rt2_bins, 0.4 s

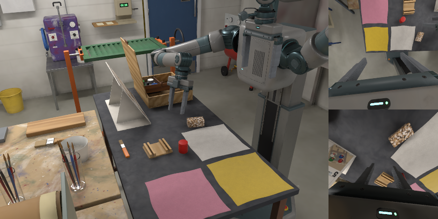R 504 -115 127, 24 10 -97, -41 91 0, 66. L 370 274 441, 0 0 -100, 0 -100 0, 128. Base. Camera 1091 976 791, -38 -80 -47, -89 45 -4

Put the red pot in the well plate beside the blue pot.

0 150 194 124 128 128 142 123 128 128 128 128 128 128 0 128 128 128
